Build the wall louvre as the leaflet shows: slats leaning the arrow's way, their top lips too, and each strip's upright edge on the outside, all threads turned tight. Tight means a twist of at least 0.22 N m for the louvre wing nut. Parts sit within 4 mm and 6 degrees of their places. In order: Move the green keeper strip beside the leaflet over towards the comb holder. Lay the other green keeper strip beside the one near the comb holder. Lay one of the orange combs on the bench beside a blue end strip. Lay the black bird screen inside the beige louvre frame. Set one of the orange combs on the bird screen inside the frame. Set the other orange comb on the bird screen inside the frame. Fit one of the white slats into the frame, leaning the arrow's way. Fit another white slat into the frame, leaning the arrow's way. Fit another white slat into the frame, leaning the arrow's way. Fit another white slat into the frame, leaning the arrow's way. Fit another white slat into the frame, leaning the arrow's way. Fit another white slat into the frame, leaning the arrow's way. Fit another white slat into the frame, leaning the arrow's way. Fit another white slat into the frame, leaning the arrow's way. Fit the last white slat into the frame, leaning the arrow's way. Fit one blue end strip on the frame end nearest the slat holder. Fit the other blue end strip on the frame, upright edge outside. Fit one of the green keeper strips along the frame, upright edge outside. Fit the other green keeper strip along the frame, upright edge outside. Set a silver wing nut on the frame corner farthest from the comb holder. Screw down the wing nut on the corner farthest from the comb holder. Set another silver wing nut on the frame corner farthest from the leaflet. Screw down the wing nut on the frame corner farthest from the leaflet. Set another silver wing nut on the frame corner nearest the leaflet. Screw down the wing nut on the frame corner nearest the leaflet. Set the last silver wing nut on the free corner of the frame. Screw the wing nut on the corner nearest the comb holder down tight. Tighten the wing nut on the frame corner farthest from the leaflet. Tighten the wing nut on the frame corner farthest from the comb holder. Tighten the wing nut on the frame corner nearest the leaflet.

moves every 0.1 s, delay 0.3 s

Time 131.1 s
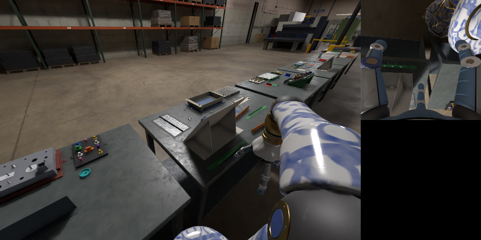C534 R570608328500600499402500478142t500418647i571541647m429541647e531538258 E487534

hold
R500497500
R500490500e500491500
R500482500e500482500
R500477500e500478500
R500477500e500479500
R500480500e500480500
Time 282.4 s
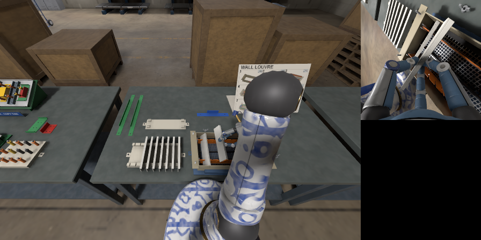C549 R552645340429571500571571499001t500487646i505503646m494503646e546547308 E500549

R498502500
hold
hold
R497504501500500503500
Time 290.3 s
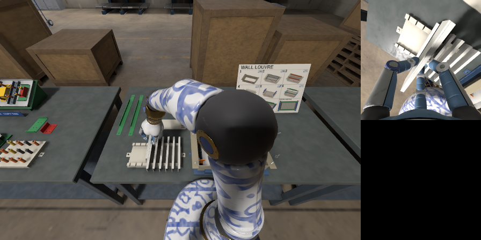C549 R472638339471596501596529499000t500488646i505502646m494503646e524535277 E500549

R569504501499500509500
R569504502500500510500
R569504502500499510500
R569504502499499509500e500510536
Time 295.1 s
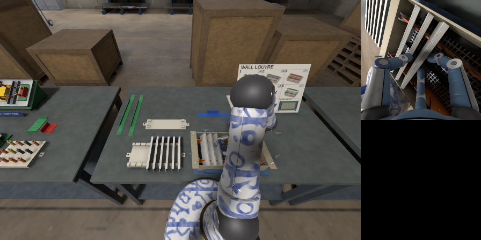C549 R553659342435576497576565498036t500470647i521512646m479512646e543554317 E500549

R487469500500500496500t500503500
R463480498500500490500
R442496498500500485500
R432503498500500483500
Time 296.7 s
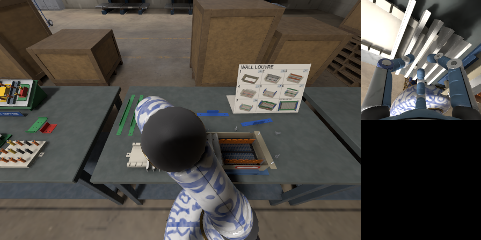C549 R468656339515599499599485499032t500476647i521512646m479512646e492548279 E500549

R492516500
R497515500500500500500
R500513499
R500507500
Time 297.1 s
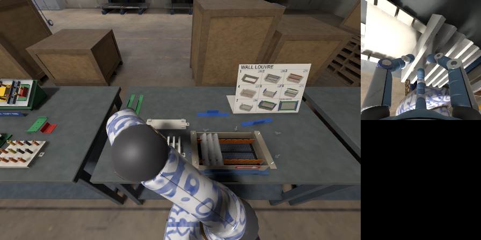C549 R461661339521598499598479498032t500476647i521512646m479512646e482556280 E500549

hold
hold
hold
R500500500500500501500t500505500i496498500m503498500
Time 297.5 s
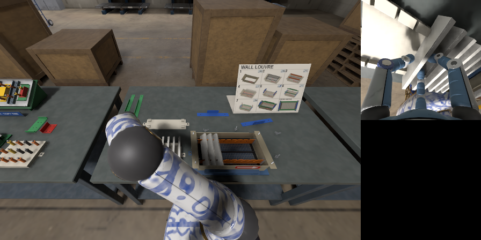C549 R461665339520598499598480498032t500476647i521512646m479512646e480558280 E500549

R500501500500500502500
R500501500500500503500t500505500i496498500m503498500
R500500500500500503500t500505500i496498500m504498500
R500500500500500506500t500505500i496498500
R500500500500500509500t500505500i496498500m504498500
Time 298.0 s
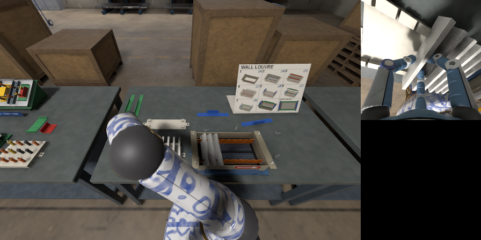C549 R461665339518598499598482499024t500481647i517510646m482510646e481557281 E500549

R501500500501500511500t500505500i496498500m504498500
R501500500501500512500t500506500i496497500m504498500
R501500500500499512500t500500499i496497500m504498500
R502500501500499512500t500499499i495497500m504497500
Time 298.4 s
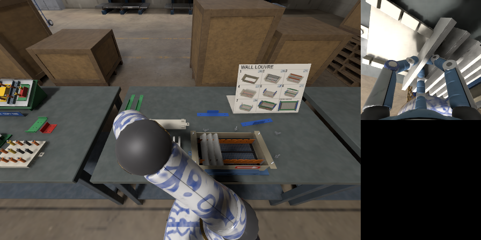C549 R460666339506600500600494498014t500487647i513508647m486508646e486553282 E500549

R502500501500500512500i495497499m504497500
R502499500500500510500i495497499m504497500
R501496500500500506500i495497500m504497500
R500491500500500503500i496497500m505497500
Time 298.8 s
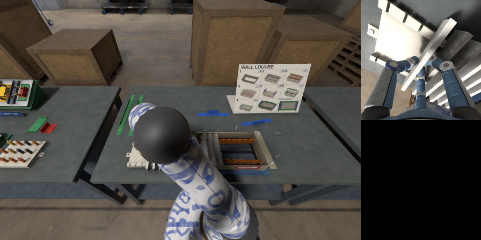C549 R460666339486599500599514499007t500486647i508505647m491505647e494548285 E500549

R500479500t500502499i497498498m503498498
R501467500t500508497i492495494m509495494
R500460499t500512494i486492489m514492489
R502456500t500513493i484491488m516491489
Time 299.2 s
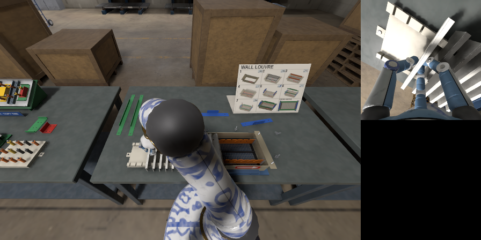C549 R460661339482598501598518499004t500486647i506503648m493504648e499545285 E500549

R513457500500500502500t500513493i484491489
R528462501500500504500
R547478502499500507500
R562495501499500509500
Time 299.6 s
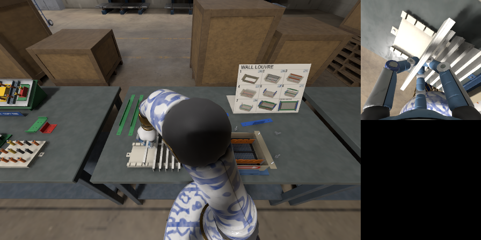C549 R464641339480598501598520499000t500488646i505503646m494503646e509539278 E500549

R568503501500500510500
R569504501500500510500
R570504502500500509500
R570504502500500509500
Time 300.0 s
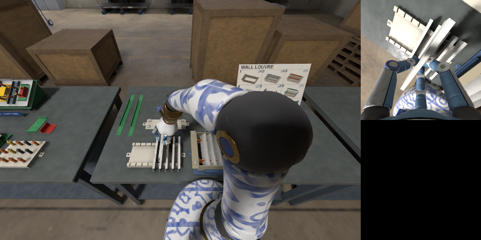C549 R486638339468595501595532499000t500488646i505503646m494503646e527534274 E500549

R570504502500499510500e500503517
R570504502499499510500e493507531
R569504502499500509500e494511544
R570505502500500509500
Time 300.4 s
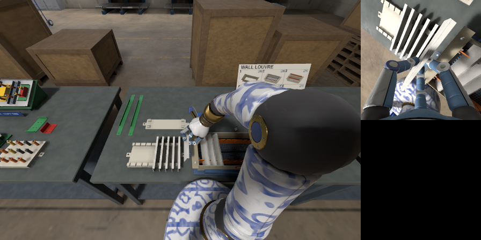C549 R520640340451587501587549500000t500488646i505503646m494503646e533534277 E500549

R571505502500500510500
R569505501499499510500
R563505501499499509500
R554507500500500508500
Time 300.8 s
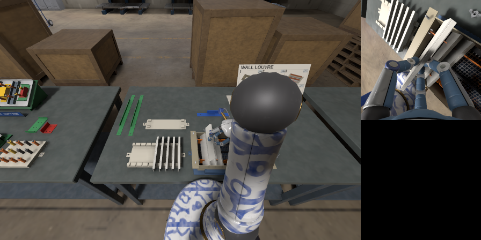C549 R546641340439580501580561499000t500488646i505503646m494503646e535541298 E500549

R533513500500500506500
R513519500500500504500
R499519500e504513513
R494515500
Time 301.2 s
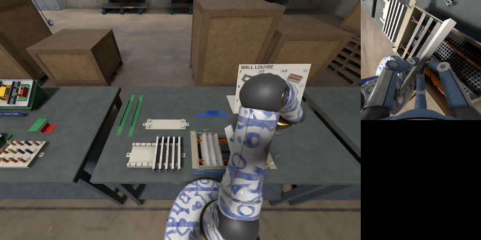C549 R567644340430571500571570500000t500488646i505503646m494503646e549553315 E500549

R495508500
R498502500
hold
hold
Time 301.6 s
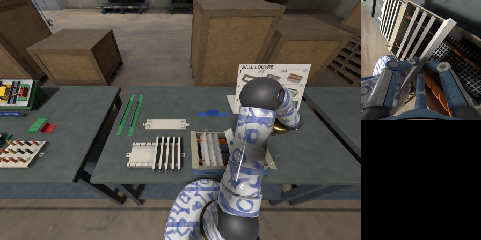C549 R567650340429570500570571500000t500488646i505503646m494503646e550557319 E500549

R495504501499500498500
R490509502498499496500
R489511502
R491511500
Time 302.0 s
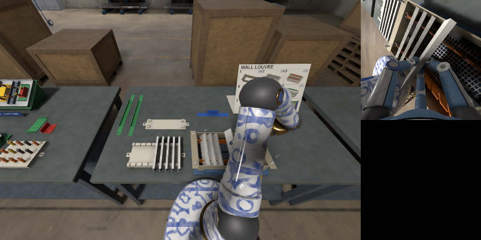C549 R565652341430572500572570499000t500488646i505503646m494503646e549556319 E500549

R493511499
R493509500
R494509500
R494509500
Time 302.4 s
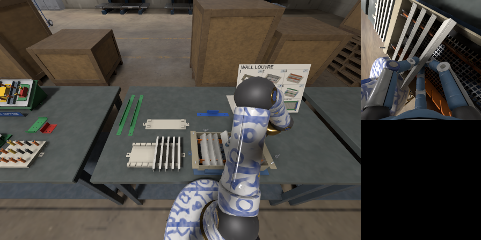C549 R562656341431573498573569499000t500488646i505503646m494503646e547557320 E500549

R494508500
R495507500
R497504500
hold
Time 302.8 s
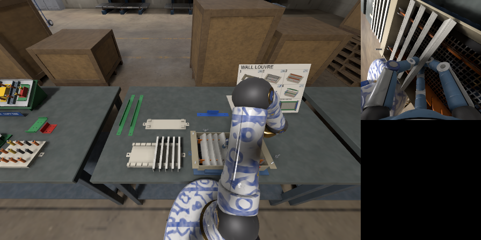C549 R559660341431573498573569499000t500488646i505503646m494503646e546559322 E500549

hold
hold
Rt500506497i492495495m508496495
Rt500499500i499500500m501500500
Ri501500500m499500500
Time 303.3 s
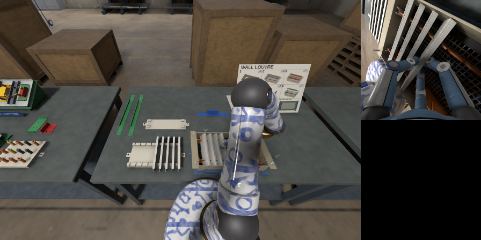C549 R558661341431573499573569499000t500488646i505503646m494503646e546559322 E500549

Rt500499500i501501500m499501500
Rt500499499i502501499m499501499
Rt500498499i502501499m498501499
Rt500491500i510506500m491505500
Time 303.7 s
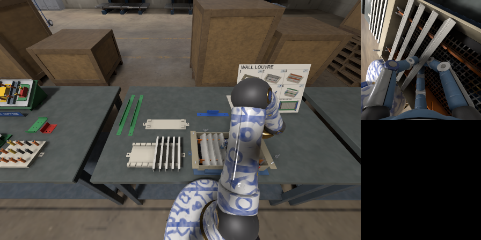C549 R558661341431573499573569499004t500486646i506504646m492504646e546559322 E500549

Rt500488501i513507501m486508501
Rt500492501m489506501
hold
Rt500500501m498501500
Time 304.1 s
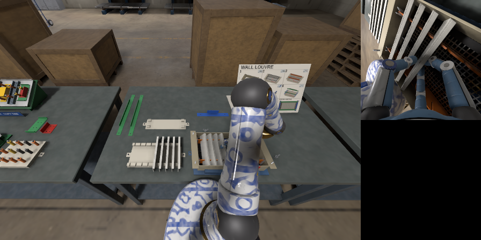C549 R558661341431573499573569499025t500477646i516509646m483510646e546559322 E500549

Rt500501500i501501500
R504497500
R510492500
R514488500
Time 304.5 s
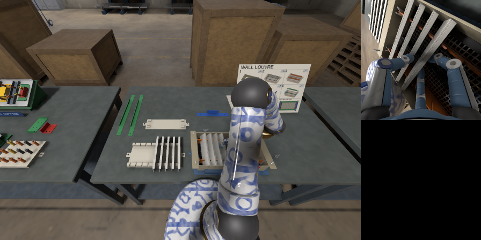C549 R558661341431573499573569499032t500475647i520512647m479512646e546559322 E500549

R514486500
R507479500500500499500
R496470500500500498500e487482483
R476474499500500493500
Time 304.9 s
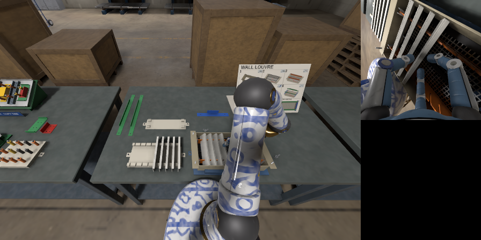C549 R564656341432573499573568499032t500476647i520512647m479512646e548558321 E500549

R451489500500500487500
R435500499500500483500
R431504498500500481500
R431505498500500481500
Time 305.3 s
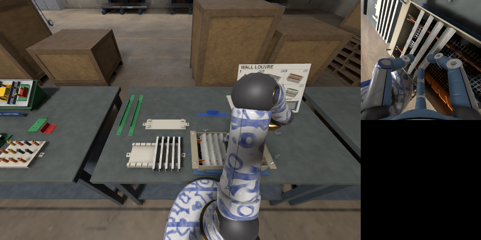C549 R549648341443582499582557499032t500476647i520512647m479512646e537547308 E500549

R430505498501500481500e480485452
R429505498501500481500e479493464
R428505498500500481500e471500476
R428505498500500481500e457508484
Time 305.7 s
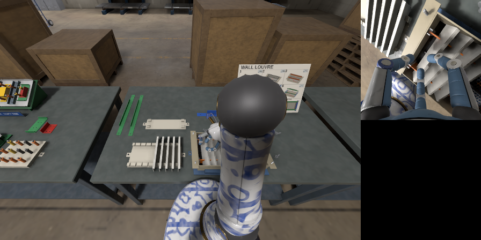C549 R524651340466594499594534499032t500476647i520512647m479512646e524537285 E500549

R428506498501500481500
R431507497501501482500
R436507497501501483500
R447508498500500486500
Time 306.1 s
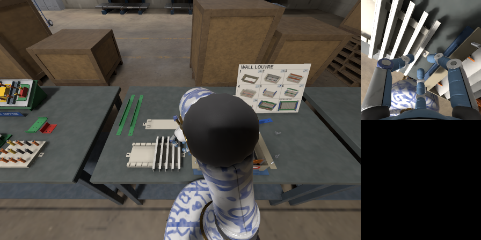C549 R491654340499600500600501500032t500476647i520512647m479512646e505540277 E500549

R462511499500500490500
R478514499500500495500
R489516499500500498500
R495516499
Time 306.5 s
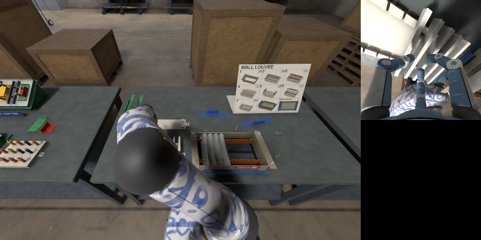C549 R472657339518598500598482499032t500476647i520512647m479512646e484553273 E500549

R498515500500500500500
R500510501
R500504500
hold
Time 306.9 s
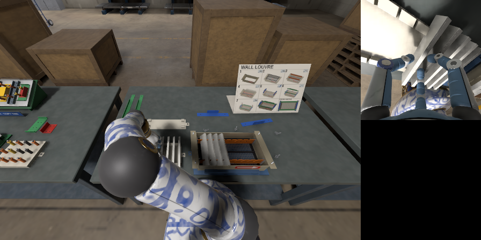C549 R469664339521598500598479499032t500476647i520512647m479512646e478558275 E500549

hold
hold
R500500501500500501500t500505500i495497500m504498500
R500501501500500502500
R500501500500500503500t500505500m504498500
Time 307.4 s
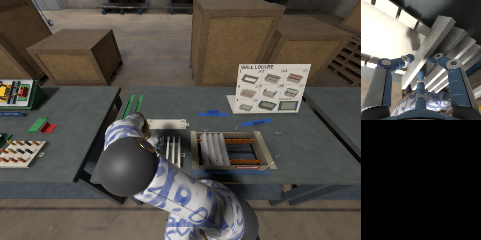C549 R469665339520598500598480499032t500476647i520512647m479512646e478558275 E500549

R500500500500500503500t500505500i495497500m504498500
R500500500500500506500t500505500i495497500m504498500
R500500500500501509500t500505500i495497500m504498500
R501500500500501511500t500505500i495497500m504498500
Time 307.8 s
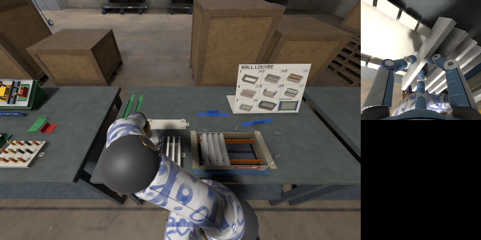C549 R468665339517599500599483499020t500482647i515509647m483509647e479557276 E500549

R501500500500500512500t500503500i495497500m504498500
R501500500500500513500t500499500i495496500m504497500
R502500500500500513500i494496499m505497500
R502500500500500511500m505497500
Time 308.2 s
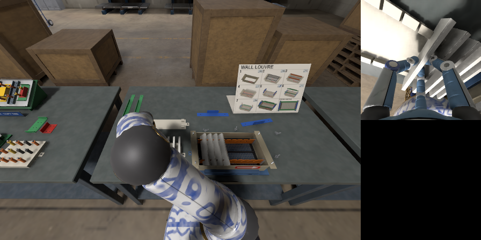C549 R468666339501600500600499499010t500487647i510506648m488507647e486552278 E500549

R501499501500500509500i496498499m505497500
R501497500500500506500t500502499i498499499
R501493500t500507497i492495495m507496495
R500482499t500512495i486492491m513493491
